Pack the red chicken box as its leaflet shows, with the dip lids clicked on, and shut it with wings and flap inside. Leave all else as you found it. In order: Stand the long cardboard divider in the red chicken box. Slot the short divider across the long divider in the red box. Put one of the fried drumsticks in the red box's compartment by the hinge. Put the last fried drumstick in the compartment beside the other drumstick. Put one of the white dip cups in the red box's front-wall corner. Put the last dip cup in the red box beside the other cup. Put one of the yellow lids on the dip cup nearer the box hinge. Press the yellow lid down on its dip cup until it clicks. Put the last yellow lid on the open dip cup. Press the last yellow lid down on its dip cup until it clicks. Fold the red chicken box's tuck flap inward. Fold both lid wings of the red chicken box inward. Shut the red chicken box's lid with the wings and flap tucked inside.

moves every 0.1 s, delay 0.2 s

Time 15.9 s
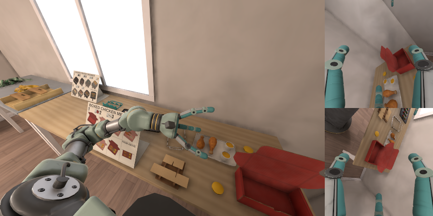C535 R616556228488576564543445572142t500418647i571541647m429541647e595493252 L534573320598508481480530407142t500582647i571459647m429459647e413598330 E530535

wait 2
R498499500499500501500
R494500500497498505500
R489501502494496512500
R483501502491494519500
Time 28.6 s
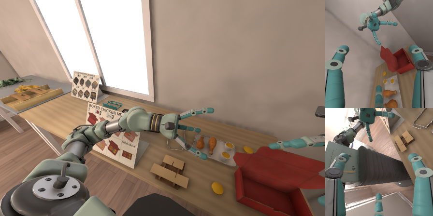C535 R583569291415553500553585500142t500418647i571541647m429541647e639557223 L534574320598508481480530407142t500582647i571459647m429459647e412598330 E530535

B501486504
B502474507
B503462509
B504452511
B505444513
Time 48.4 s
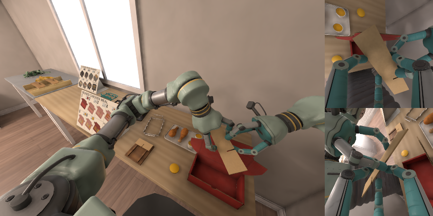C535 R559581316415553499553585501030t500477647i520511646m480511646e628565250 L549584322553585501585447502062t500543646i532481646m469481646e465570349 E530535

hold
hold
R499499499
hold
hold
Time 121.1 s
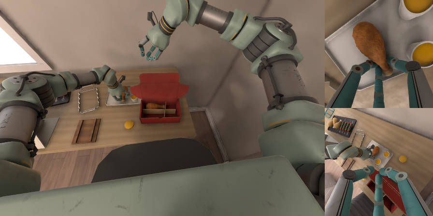C556 R481577377447582521584550520011t500479647i509505647m492505647e574542333 L428653374498598518600500510015t500529648i507494648m493496647e399566306 E492556

Lm515509490
hold
hold
L501496499
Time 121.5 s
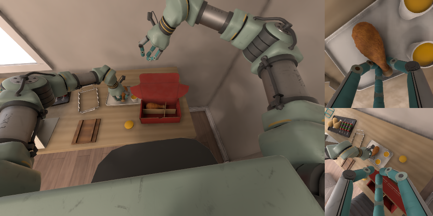C556 R481577377447582521584550520011t500479647i509505647m492505647e574542333 L428653374498598518600500510011t500527647i506495646m494497645e399566306 E492556

L501491499
L501482499
L500471498
L500455498
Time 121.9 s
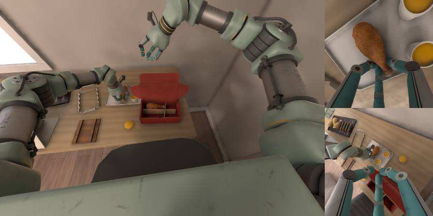C556 R481577377447582521584550520011t500479647i509505647m492505647e574542333 L428653374498598518600500510011t500527647i506495646m495497645e399565306 E492556

L500444498
L500444499
L501453499
L501470499
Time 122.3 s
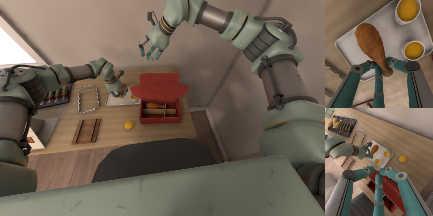C556 R481577377447582521584550520011t500479647i509505647m492505647e574542333 L428641374498598518600500510011t500527647i506495646m495497645e397558305 E492556

hold
hold
hold
L500498498
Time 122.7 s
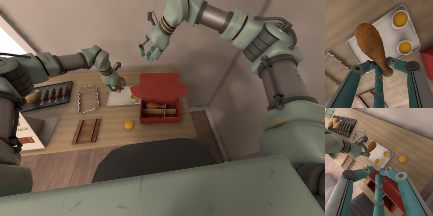C556 R481577377447582521584550520011t500479647i509505647m492505647e574542333 L428630374498598518600500510011t500527647i506495646m495497645e395551305 E492556

hold
R503498498 L501494495500498499500
R509498500 L502489490499494498500
R519499502 L504478480497488496500
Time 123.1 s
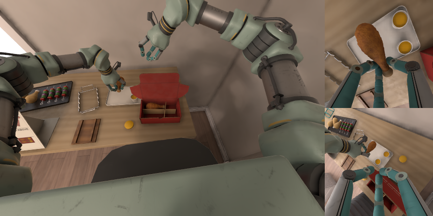C556 R481577377447582521584550520011t500479647i509505647m492505647e574542333 L428630374498598517600500510011t500527647i506495646m495497645e395550305 E492556

R532499504 L507466467495480494500
R541499505 L513457455493473492500
R547498506 L519453446491467491500
R543498505 L529459440490465491500
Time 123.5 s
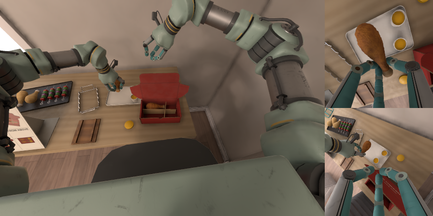C556 R488577378447582521584550520011t500479647i509505647m492505647e578543332 L429623367500599514597496524011t500527647i506495646m495497645e392547302 E492556

R534499505 L538467439489463492500
R522499503 L548481441488463492500
L556492447487463493500e510505509
R505499500 L563503455486463494500e522512519
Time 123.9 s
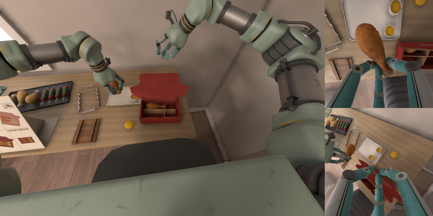C556 R500577381446582521584550520011t500479647i509505647m492505647e588543329 L439610349507600505580492560011t500527647i506495646m495497645e386541297 E492556

L569510464486463495500
L574514474485463496500
L578516485485463497500
L576516494485465498500
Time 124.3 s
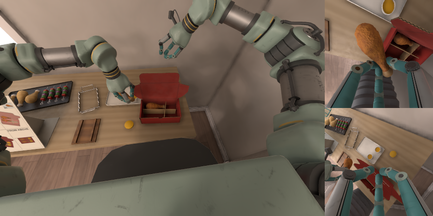C556 R502577381447582521584550520011t500479647i509505647m492505647e590543328 L459611335513599494549498587011t500527647i506495646m495497645e390543301 E492556

L570517501487468499500
L556520505489474499500
L539525505492482499500
L523526503495489500500
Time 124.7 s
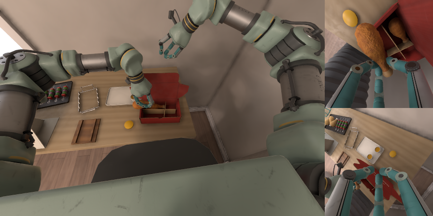C556 R502577381447582521584550520011t500479647i509505647m492505647e589543328 L483617333519597485513513598011t500527647i506495646m495497645e406552311 E492556

L510523501498495500500
L503516499
hold
L499503499
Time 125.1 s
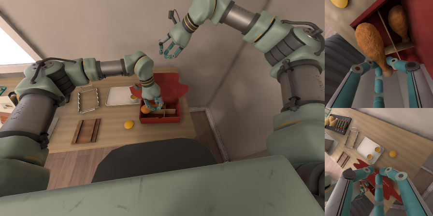C556 R502577381447582521584550520011t500479647i509505647m492505647e589543328 L492625335522596481500519598011t500527647i506495646m495497645e416560315 E492556

hold
hold
hold
hold
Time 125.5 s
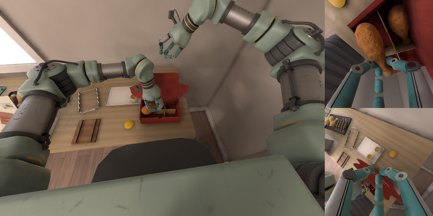C556 R502577381447582521584550520011t500479647i509505647m492505647e589543328 L492627335522596482500519598011t500527647i506495646m495497645e416561314 E492556

hold
R498499498 L498498498
R497499498
L498498499
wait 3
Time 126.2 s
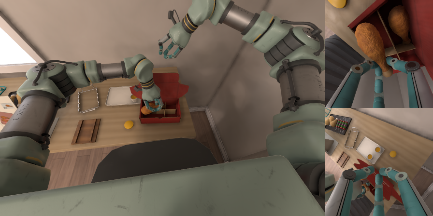C556 R502577381447582521584550520011t500479647i509505647m492505647e589543328 L491627335522596482500519598011t500527647i506495646m495497645e416561314 E492556

L499504498501501499500
L498511497501501498500
L498521497501502498500
L498528498
L499532499
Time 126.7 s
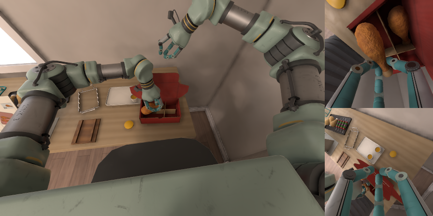C556 R502577381447582521584550520011t500479647i509505647m492505647e589543328 L491628335523596482501518598011t500527647i506495646m495497645e415562314 E492556

L499533499
L499528499
L499522498
L499514498
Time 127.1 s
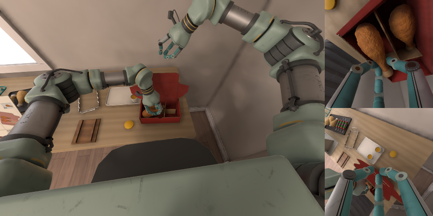C556 R502577381447582521584550520011t500479647i509505647m492505647e589543328 L491638335524595482502518598011t500527647i506495646m495497645e416569313 E492556

L499509498
L499504499
hold
L500500499
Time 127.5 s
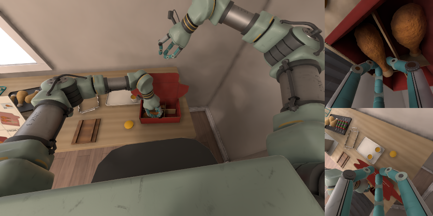C556 R502577381447582521584550520011t500479647i509505647m492505647e589543328 L491645335524595482502518598011t500527647i506495646m495497645e416573312 E492556

hold
hold
hold
Lt500505500i504500501m495497502
Lt500507500i505499501
